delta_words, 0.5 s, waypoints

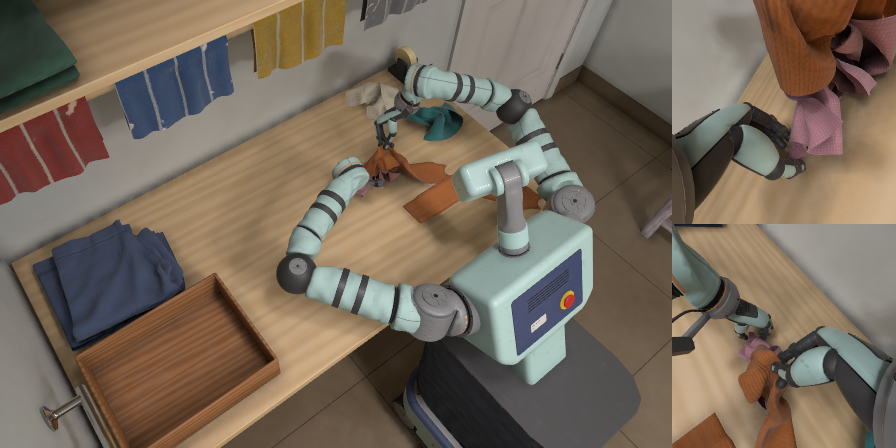R 153 1109 1000, 10 88 -46, -82 33 46, 0, tips 19 44 101, 19 55 108, 4 31 99. L 42 1239 965, 0 100 2, 22 2 -98, 26, tips 13 -18 105, 18 -56 106, 4 -56 105. Base. Camera 2052, 1 83 56, 100 -2 0

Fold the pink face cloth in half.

R left 1 up 1t499523485i495464484m500499500 L down 2 close 20t500491499i500514499m500510500 B500499500
